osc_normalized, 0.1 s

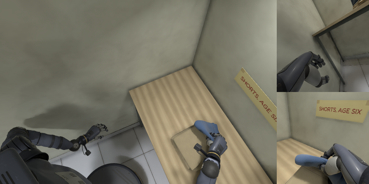R 655 -325 919, 42 40 -81, 90 -33 30, 3, tips 16 32 125, 22 50 126, 6 50 125, -13 48 122, -28 88 110. L 340 243 662, 40 -19 -89, -91 0 -41, 36, tips 15 -21 124, 21 -72 126, 4 -72 125, -13 -73 122, -28 -75 109. Base. Camera 287 -238 1916, 32 34 -89, 60 -79 -9

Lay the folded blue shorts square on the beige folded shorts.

[-0.033, 0.015, -0.007, -0.012, -0.043, 0.005, 1.00, 0.000, 0.000, 0.000, 0.000, 0.000, 0.000, 0.000, 0.000, 0.000, 0.000, 0.000, 0.000, 0.000, 0.000, 0.000, 0.000, 0.000, 0.000, 0.000, 0.000, 0.000, 0.26, 0.000, 0.000, 0.000, 0.000, 0.000, 0.000, 0.000, 0.000, 0.000, 0.000, 0.000, 0.000, 0.000, 0.000, 0.000, 0.000, 0.000, 0.000]
